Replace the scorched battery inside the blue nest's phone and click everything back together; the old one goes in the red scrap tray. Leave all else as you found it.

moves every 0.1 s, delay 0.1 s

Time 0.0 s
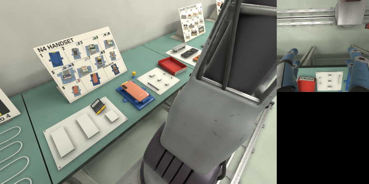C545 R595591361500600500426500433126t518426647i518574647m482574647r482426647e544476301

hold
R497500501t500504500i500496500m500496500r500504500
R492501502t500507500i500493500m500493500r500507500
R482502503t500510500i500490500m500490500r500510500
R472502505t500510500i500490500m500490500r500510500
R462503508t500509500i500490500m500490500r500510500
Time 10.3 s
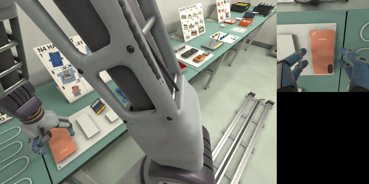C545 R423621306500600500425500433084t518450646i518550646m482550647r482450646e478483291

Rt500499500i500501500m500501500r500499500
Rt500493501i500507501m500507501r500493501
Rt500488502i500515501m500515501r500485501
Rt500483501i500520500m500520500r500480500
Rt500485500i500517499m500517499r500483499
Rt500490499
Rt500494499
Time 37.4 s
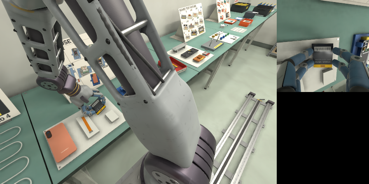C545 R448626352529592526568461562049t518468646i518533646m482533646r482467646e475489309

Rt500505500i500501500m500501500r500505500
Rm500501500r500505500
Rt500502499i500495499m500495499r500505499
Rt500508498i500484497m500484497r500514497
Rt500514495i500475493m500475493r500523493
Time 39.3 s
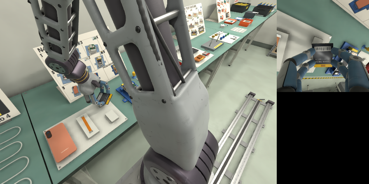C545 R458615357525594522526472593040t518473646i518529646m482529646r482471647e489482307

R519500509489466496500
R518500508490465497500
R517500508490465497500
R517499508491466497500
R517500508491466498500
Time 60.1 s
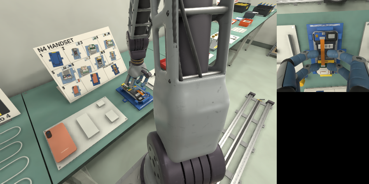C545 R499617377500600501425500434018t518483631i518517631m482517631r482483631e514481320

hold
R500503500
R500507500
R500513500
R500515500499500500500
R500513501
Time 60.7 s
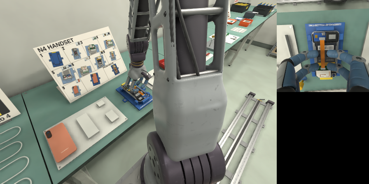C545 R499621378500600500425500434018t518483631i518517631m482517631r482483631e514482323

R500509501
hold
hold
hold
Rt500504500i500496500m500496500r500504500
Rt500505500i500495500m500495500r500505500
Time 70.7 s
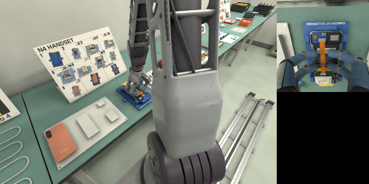C545 R499626378499600500426500433022t518481630i518519630m482519630r482481630e513484327

R499497500
R500492500
R501488500
R500483499
R500480500
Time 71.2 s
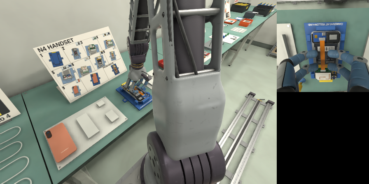C545 R499622378499600500426499433022t518481631i518519630m482519630r482481630e513483325

R500486500
hold
hold
Ri500501501m500501501r500500501
Rt500494506i500507507m500507507r500494507
Rt500477515i500523516m500523516r500477516
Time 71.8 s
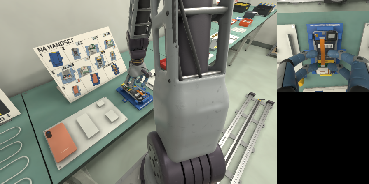C545 R499617378499600500426499433023t518481631i518519631m482519631r482480631e514481320

Rt500461516i500542516m500542516r500458516
Rt500455509i500546509m500546509r500454509
Ri500532501m500532501r500468501
Rt500483498i500516498m500516498r500484498
hold
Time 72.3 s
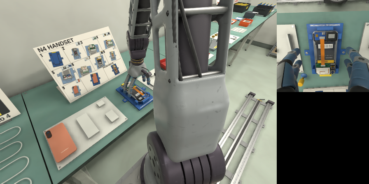C545 R499617378499600500426499433125t518430648i518571648m482571648r482429648e514481320

hold
R497498497t500505500i500499500m500499500r500501500
R493497494t500510500i500495500m500495500r500505500
R487497488t500512500i500492500m500492500r500509500
R480498482t500510500i500490500m500490500r500510500
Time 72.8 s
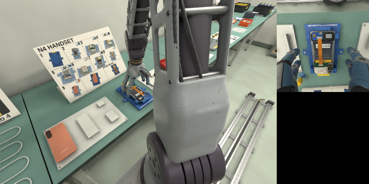C545 R498617376499600500426499433124t518432647i518572647m482572647r482428647e514480319

R472499475t500507499i500490499m500490499r500510499
R466500469500500500500t500505499i500489499m500490499r500510499
R463500466t500504500i500490500m500490500r500510500
R462500465500500500500t500504500i500496500m500496500r500504500
R462501465t500505500i500496500m500495500r500505500
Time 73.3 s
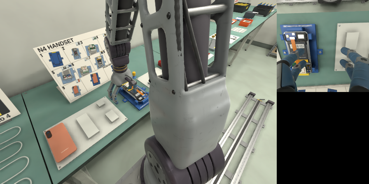C545 R480616360500600500426500433094t518444646i518554647m482555647r482446647e508478311

R461500465t500499500i500493500m500493500r500507500
R461500465t500496500i500499500m500499500r500501500
R462500465t500499500i500499500m500499500r500501500
R462500465t500502500i500499500m500498500r500501500
R461500464t500509501i500489500m500489500r500511500
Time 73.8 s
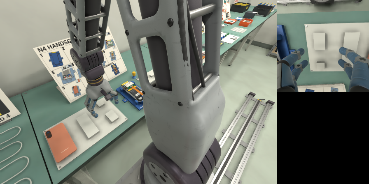C545 R460616341501600501426501433090t518445646i518551647m482551647r482449647e501477303

R461501464t500503500i500501500m500501500r500499500
R461501465t500501500i500503500
R461500465
R461500465
R462501466
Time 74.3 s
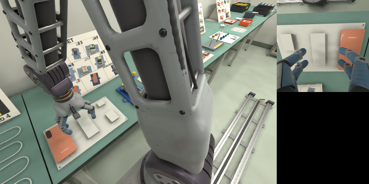C545 R439616321501600501426501433085t518449647i518550647m482551647r482449647e491478296

R465502468
R471506474
R478510480
R487512489
R495510496
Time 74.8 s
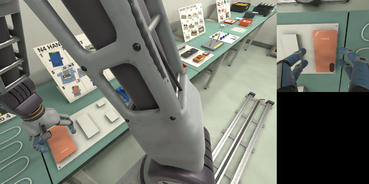C545 R424620307501600500426501433086t518449647i518551647m482551647r482449647e480482291

hold
R500501500
hold
hold
R500504500
R500507500
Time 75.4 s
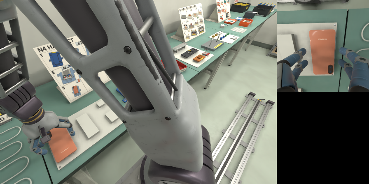C545 R423622306500600500426500433086t518449647i518551647m482551647r482449647e477483291

R500512500
R500515499
R500513500
R500508500
R500504500
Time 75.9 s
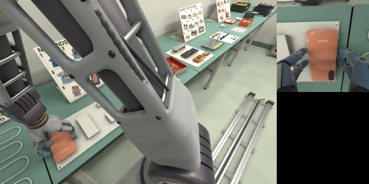C545 R423628306501600500426500433086t518449647i518551647m482551647r482449647e473486293

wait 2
Rt500503500i500498500m500498500r500501500
Rt500507500i500495500m500495500r500505500
Rt500510500i500491500m500492500r500508500
Rt500510500i500489500m500490500r500511500
Rt500500499i500495500m500494500r500505500
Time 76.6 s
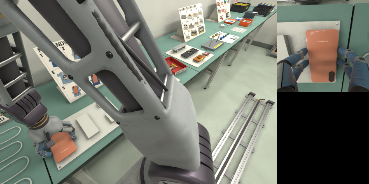C545 R423629306500600500426500433078t518453647i518548647m482548647r482451647e472486293

Rt500514498i500474496m500475496r500524496
Rt500529494i500455487m500456488r500543488
Rt500537490i500448481m500449481r500553481
Ri500449482m500450483
Rr500552482
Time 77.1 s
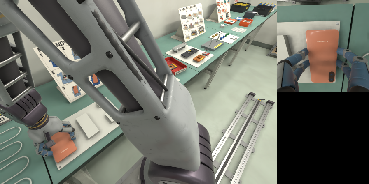C545 R423629306500600500426500433069t518457646i518542646m482542646r482457646e472486293

Rt500535491
Rm500450482
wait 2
R500499500
R500497500
R500492500
R501486501
R504479504
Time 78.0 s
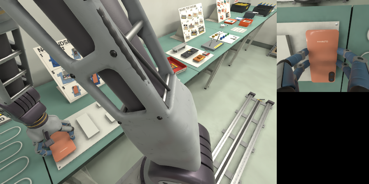C545 R423626306500600500426500433069t518457646i518542646m482542646r482457646e473486292

R510474510
R522478520
R532487529
R537494534500500500500
R539498536
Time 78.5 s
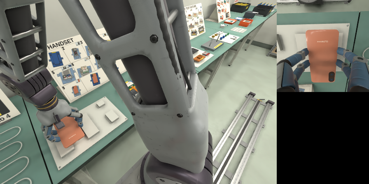C545 R434616317500600500426500433069t518457646i518542646m482542646r482457646e486480293

R540500537
R539500537
R539501537
R539501537
R540500537
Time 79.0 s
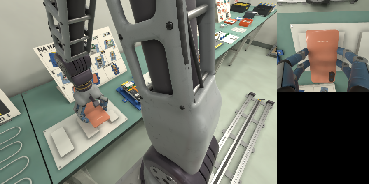C545 R455616337499600499426499433069t518457646i518542646m482542646r482457646e497477300

R540500537
R539500537
R539501537
R540501536
R540500536501499499500
